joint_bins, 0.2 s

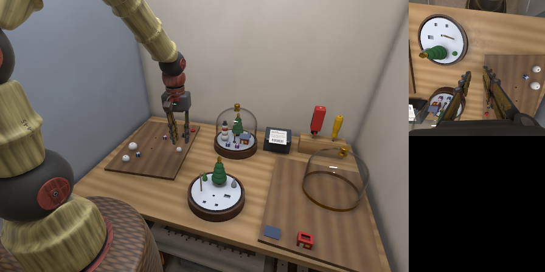R joints 10 0 39 99 -1 42 -13, 506 -84 199, -1 -1 -100, -8 100 -1, 31. Torso joints 282. Base. Camera -164 -379 668, 81 24 -54, 27 -96 -3

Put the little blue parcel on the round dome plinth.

110 134 129 124 128 125 146 60 128 128 128 128
